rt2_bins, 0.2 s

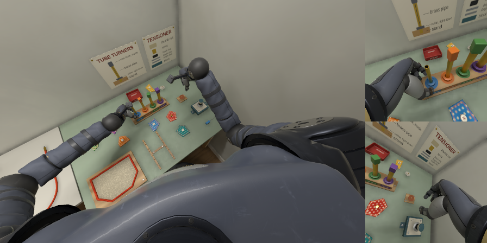R 527 -183 999, 1 -5 -100, 100 2 1, 13, tips 16 27 124, 16 66 126, 6 43 74, -10 40 66, -22 39 59. L 543 132 863, 14 -40 -90, -94 -33 0, 24, tips 15 -20 124, 15 -74 125, 6 -43 74, -10 -40 66, -22 -39 59. Base. Camera 109 -21 1499, 41 -14 -90, -33 -94 0

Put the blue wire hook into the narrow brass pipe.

0 109 116 110 112 126 136 238 128 132 127 128 122 126 128 128 127 128 129 127 128 128 128 126 144 140 128 128 128 191 128 128 128 128 128 128 128 128 128 128 128 128 128 128 128 128 128 128
